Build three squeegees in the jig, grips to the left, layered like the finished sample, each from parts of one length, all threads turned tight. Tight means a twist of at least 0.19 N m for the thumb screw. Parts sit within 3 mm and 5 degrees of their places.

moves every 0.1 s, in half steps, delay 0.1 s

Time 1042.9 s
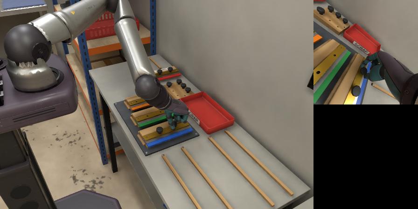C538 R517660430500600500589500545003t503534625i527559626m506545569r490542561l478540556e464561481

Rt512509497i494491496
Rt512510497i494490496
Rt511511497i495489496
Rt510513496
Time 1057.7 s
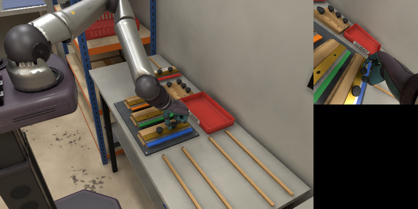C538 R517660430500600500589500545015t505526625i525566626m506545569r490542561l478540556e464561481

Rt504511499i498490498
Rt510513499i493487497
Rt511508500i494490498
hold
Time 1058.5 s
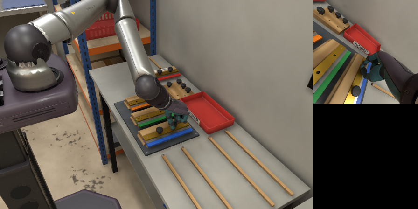C538 R517660430500600500589500545004t503533625i526559626m506545569r490542561l478540556e464561481

Rt512510497i494490496
Rt511512497i495489497
Rt510513496
Rt504499500i497501500
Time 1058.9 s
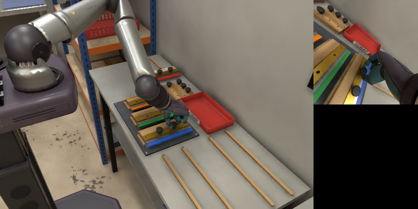C538 R517660430500600500589500545010t511529625i518563626m506545569r490542561l478540556e464561481

Rt503497500i499503500
Rt501496500i499505500
Rt499497500i502504500
R499500498t492500500i507501500
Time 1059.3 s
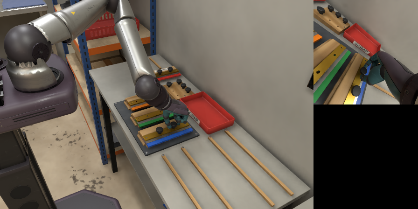C538 R517660430500600500589500545015t514526625i515566626m506545569r490542561l478540556e464561481

Rt487504500i513497500
Rt486507499i514493499
Rt492508499i509492499
Rt500510499i500491498
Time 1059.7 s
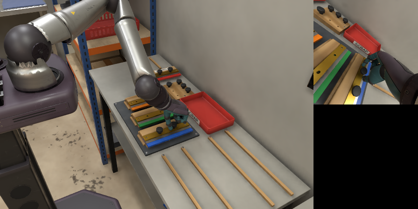C538 R517660430500600500589500545012t502528625i528565626m506545569r490542561l478540556e464561481

Rt507512499i494488497
Rt510512499i493488497
Rt511507500i495491498
Ri495492497
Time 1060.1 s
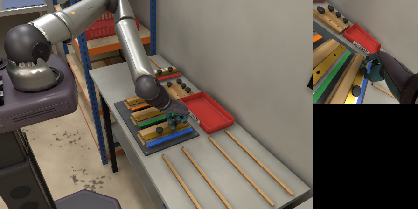C538 R517660430500600500589500545001t501535624i529557625m506545569r490542561l478540556e464561481

Rt511507499i494492497
Rt511508498i493492496
Rt512508497i493491496
Rt513510497i494491496
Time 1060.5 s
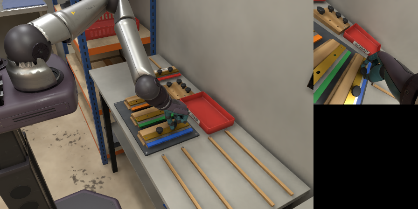C538 R517660430500600500589500545006t504532625i525560626m506545569r490542561l478540556e464561481

Ri495490496
Rt510512496i496489496
Rt509513496
Rt503498500i498502500
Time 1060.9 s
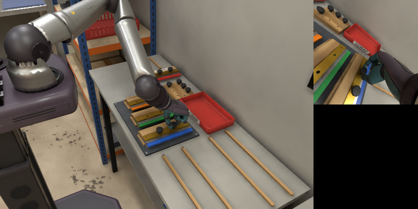C538 R517660430500600500589500545010t512529625i517563625m506545569r490542561l478540556e464561481

Rt502496500i500505500
Rt500496500i501505500
Rt495498500i505503500
Rt489502500i511499500
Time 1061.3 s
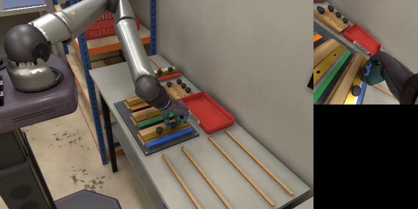C538 R517660430500600500589500545016t515525625i516567625m506545569r490542561l478540556e464561481

Rt485506500i514494500
Rt489508500i511492500
Rt496509499i503491499
Rt505512499i496489498
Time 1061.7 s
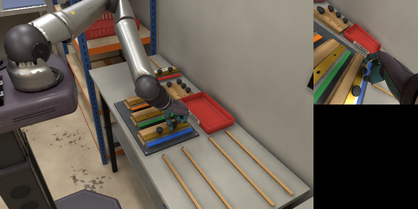C538 R517660430500600500589500545010t500529625i530563626m506545569r490542561l478540556e464561481

Rt510513498i493488496
Rt511507500i494491498
Ri495492497
Rt511506499i495492497
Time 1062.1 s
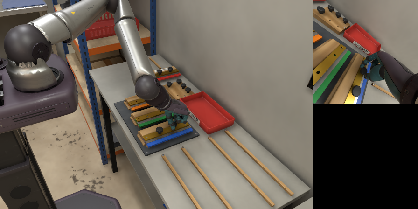C538 R517660430500600500589500545001t501535624i528558625m506545569r490542561l478540556e464561481

Rt511507498i494491496
Rt512508498i494491496
Rt512509497i494491496
Rt512511497i494490496
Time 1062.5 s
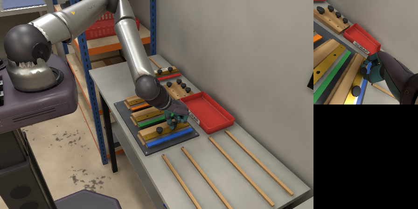C538 R517660430500600500589500545007t505531625i524561626m506545569r490542561l478540556e464561481

Rt511512496
Rt510513496i497489496
Rt504499500i497501500
Rt503497500i498504500
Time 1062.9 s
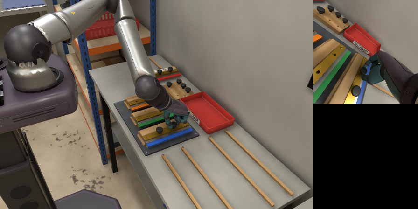C538 R517660430500600500589500545011t512529625i517563626m506545569r490542561l478540556e464561481

Rt502496500i500505500
Rt498497500i503504500
Rt491500500i509501500
Rt486504500i513496500
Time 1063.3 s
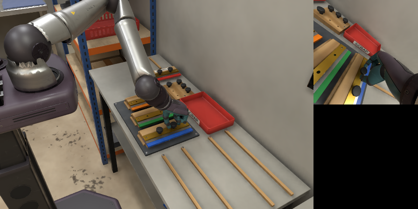C538 R517660430500600500589500545017t514525625i516568626m506545569r490542561l478540556e464561481

Rt486508500i513493500
Rt493509499i507492499
Rt502511499i499490498
Rt509513499i494487497
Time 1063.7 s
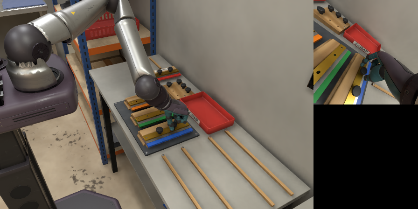C538 R517660430500600500589500545008t498530625i531562626m506545569r490542561l478540556e464561481

Rt510511499i493488497
Rt510506500i494491498
Rt511506499i494492497
Rt512506498
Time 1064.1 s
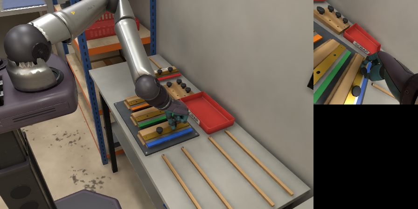C538 R517660430500600500589500545001t501535625i528558626m506545569r490542561l478540556e464561481

Rt512508498i494492496
Rt512509497i494491495
Rt512510497i494491496
Rt512511497i495490496
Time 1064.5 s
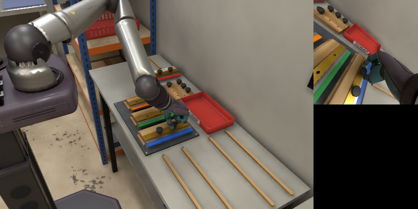C538 R517660430500600500589500545007t506531625i523561626m506545569r490542561l478540556e464561481

Ri496489496
Rt509513496
Rt503498499i498503500
Rt502495499i500505500
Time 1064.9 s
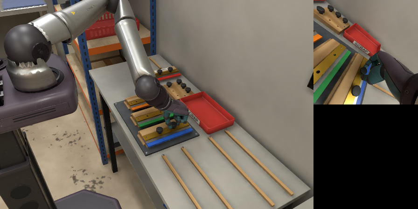C538 R517660430500600500589500545011t513528625i515563625m506545569r490542561l478540556e464561481

Rt499496500i502505500
Rt494499500i507502500
Rt488503500i512498500
Rt485507500i513494500
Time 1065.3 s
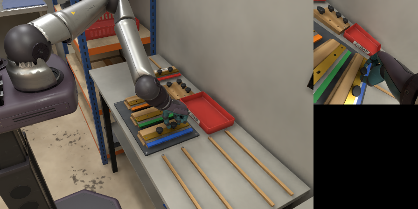C538 R517660430500600500589500545017t513524624i518568625m506545569r490542561l478540556e464561481

Rt490508500i509492500
Rt498509500i502491499
Rt507512500i496488498
Rt510513499i493487497
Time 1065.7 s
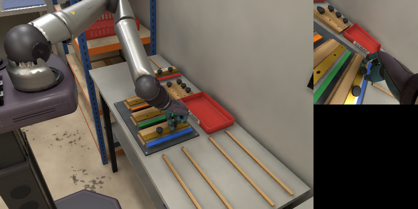C538 R517660430500600500589500545006t499532625i531560625m506545569r490542561l478540556e464561481

Rt511507499i494491497
hold
Rt511507499i494492496
Rt511508498i494492496
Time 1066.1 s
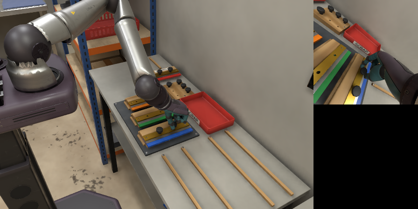C538 R517660430500600500589500545003t503534625i528558626m506545569r490542561l478540556e464561481

Rt512509497i493491496
Rt512510497i494491496
Rt512511497i494490496
Rt511512496i496489496
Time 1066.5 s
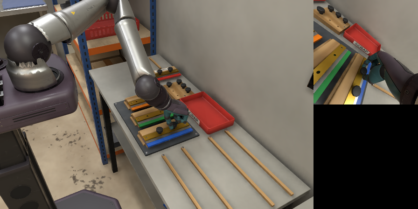C538 R517660430500600500589500545009t507530625i522562626m506545569r490542561l478540556e464561481

hold
Rt503499499i498502500
Rt502496500i499505500
Rt501496500i500505500
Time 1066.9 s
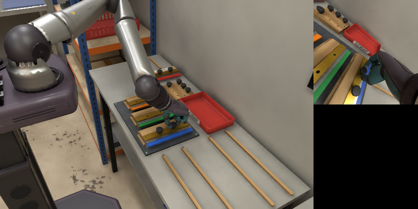C538 R517660430500600500589500545011t514528625i516563625m506545569r490542561l478540556e464561481

Rt496498500i504503500
Rt490501500i510499500
Rt485505500i513495500
Rt487508500i512493500
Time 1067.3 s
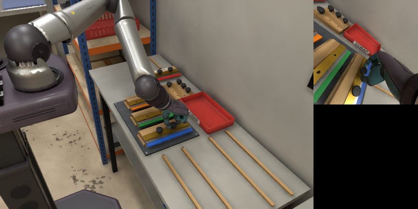C538 R517660430500600500589500545017t510525625i520567625m506545569r490542561l478540556e464561481

Rt494509500i505492500
Rt504511499i498490498
Rt510513499i493487497
Rt512508499i494490497
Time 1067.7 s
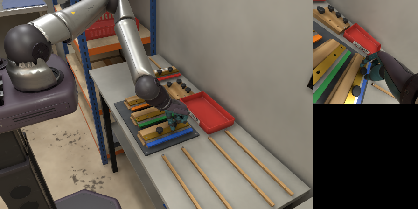C538 R517660430500600500589500545003t500534625i530558625m506545569r490542561l478540556e464561481

Ri494491497
hold
Rt511507498i494492496
Rt512508498i494492496
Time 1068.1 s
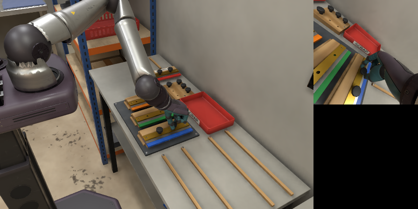C538 R517660430500600500589500545004t503533625i527559626m506545569r490542561l478540556e464561481

Rt512509497i493491496
Rt512510497i494490496
Rt511512496i495489496
Rt510513496i497489496
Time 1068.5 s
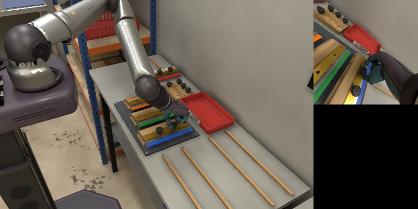C538 R517660430500600500589500545009t509530625i520562626m506545569r490542561l478540556e464561481

Rt504500500i497501500
Rt503497500i499504500
Rt502496500i500505500
Rt499497500i502504500
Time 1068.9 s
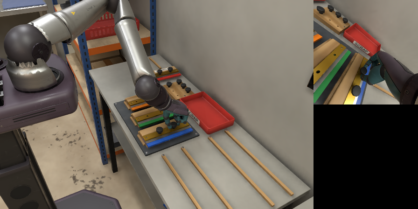C538 R517660430500600500589500545013t513527625i515565626m506545569r490542561l478540556e464561481

R499500498t492500500i508501500
Rt486504500i512497500
Rt485507500i513493500
Rt491508500i508492500
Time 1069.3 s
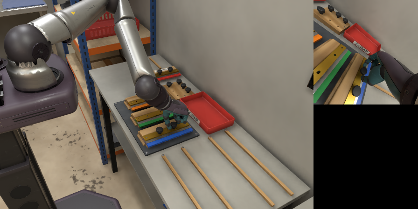C538 R517660430500600500589500545016t507525625i523567626m506545569r490542561l478540556e464561481

Rt501510499i501491499
Rt509513499i495488497
Rt511512498i493488496
Rt510506499i494491497
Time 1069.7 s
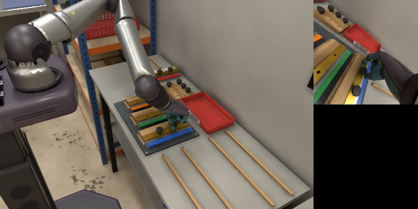C538 R517660430500600500589500545001t501535625i529558625m506545569r490542561l478540556e464561481

Rt511506499
Ri494492497
Rt511508498i494491496
Rt512509498i494491496
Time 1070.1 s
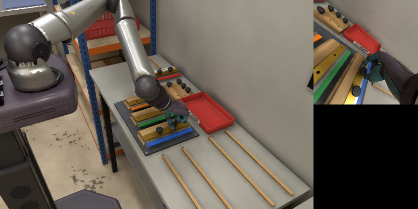C538 R517660430500600500589500545004t503533625i526559626m506545569r490542561l478540556e464561481

Rt512510497i494490496
Rt512511497
Rt511512496i496489496
hold
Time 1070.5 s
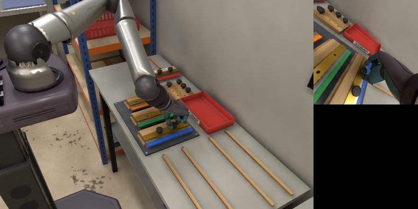C538 R517660430500600500589500545010t509529625i519562626m506545569r490542561l478540556e464561481

Rt504498500i498502500
Rt502496500i499505500
Rt500496500i500505500
Rt495498500i505503500
